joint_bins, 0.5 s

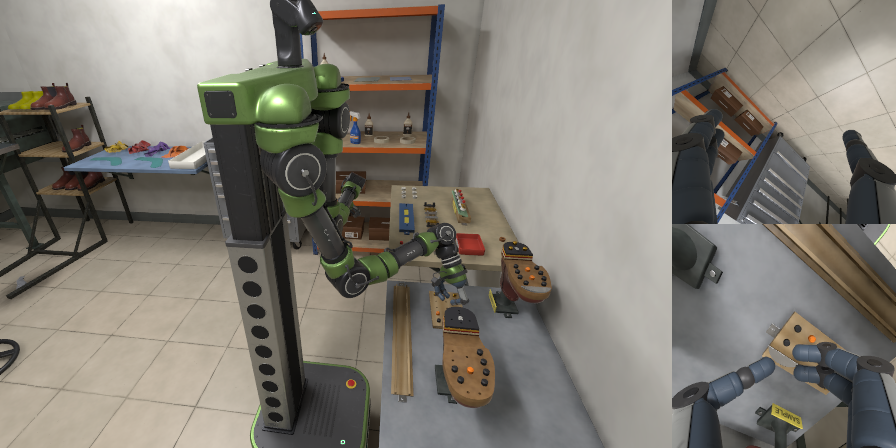R joints -37 15 85 -39 -95 -100, 503 19 885, -1 1 -100, -67 74 2, 17, tips 0 -17 130, 12 17 130, -12 16 131. L joints 79 -14 117 -28 -108 -33, 83 564 884, -2 48 -88, -70 -63 -33, 126, tips 0 75 145, 12 -74 147, -12 -74 147. Torso joints 698. Base. Camera 306 -954 1703, -16 86 -48, 99 16 -3

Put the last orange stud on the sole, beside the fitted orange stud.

109 141 70 124 160 160 34 128 128 128 128 128 128 128 128 128 128 128 128 128 128 128 255 128 128 128 128 128 128 128 128 128 128 128 128 128
